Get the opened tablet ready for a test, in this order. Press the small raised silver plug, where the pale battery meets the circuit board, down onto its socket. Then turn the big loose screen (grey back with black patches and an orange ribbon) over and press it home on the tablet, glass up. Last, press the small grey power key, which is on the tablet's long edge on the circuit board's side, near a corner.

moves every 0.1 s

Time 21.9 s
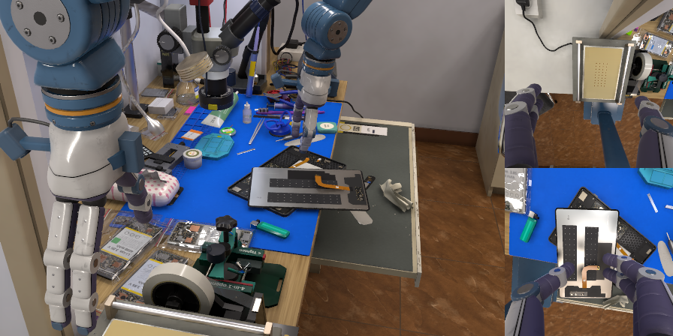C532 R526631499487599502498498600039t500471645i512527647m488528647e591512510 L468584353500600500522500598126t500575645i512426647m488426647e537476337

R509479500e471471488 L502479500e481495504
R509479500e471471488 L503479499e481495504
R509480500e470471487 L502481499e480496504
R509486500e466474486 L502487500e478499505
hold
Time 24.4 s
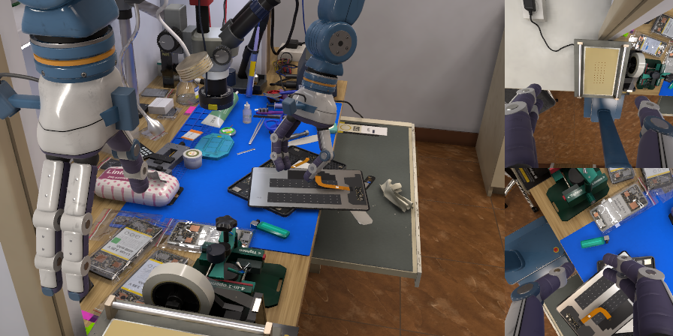C532 R520631468476594474421497561039t500471645i512527647m488528647e565499497 L468574353500600500522500598126t500575645i512426647m488426647e537465338

R511510475509476515500e463509474 Le481515504
R510512479513477515500
R507511484513476513500
R505510489515475512500
R506513493517476510500
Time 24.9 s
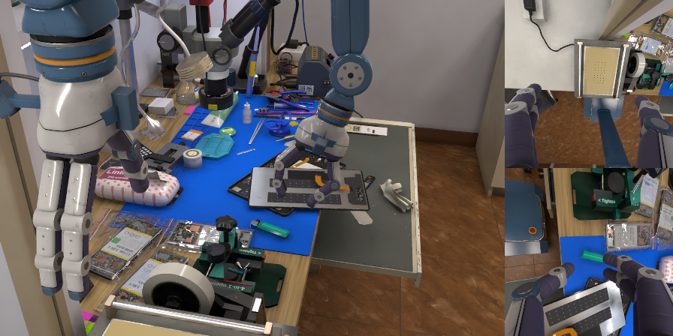C532 R521639459464592485407466517039t500471645i512528647m488528647e549504485 L468574353500600500522500598126t500575645i512426647m488426647e537465338

R507513497519476509500
R508512500522475507500
R511511502523476505500
R513509504524476503500
R514508506524477502500
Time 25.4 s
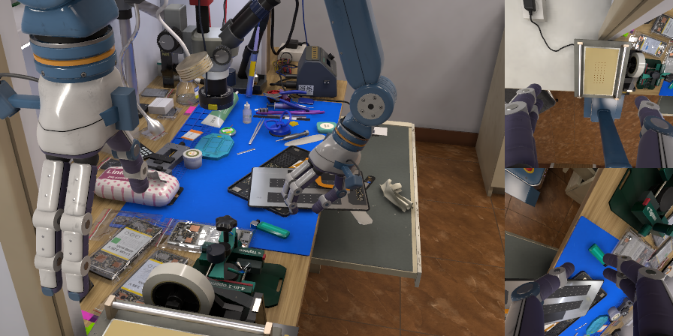C532 R525644460458591503415462464040t500471645i512528647m488528647e538513471 L468574353500600500522500598126t500575645i512426647m488426647e537465338

R514506508524478500500
R514504509525479498500
R514502508524480497500
R515501508523482496500
R514500508521484496500
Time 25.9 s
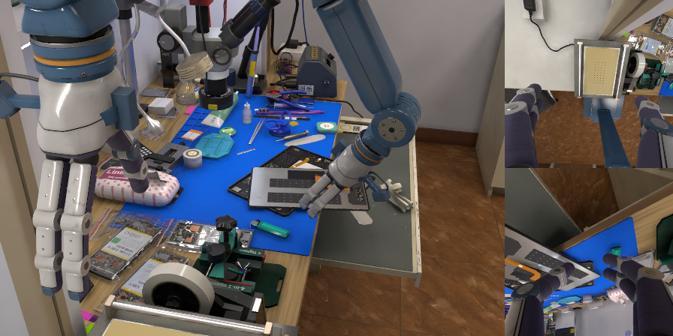C532 R532646466455585527440494421040t500471645i512528647m488528647e532522460 L468574353500600500522500598126t500575645i512426647m488426647e537465338

R513499507518485496500
R511498506516487495500
R510498505514489495500
R508498504511492497500
R507498503508494498500
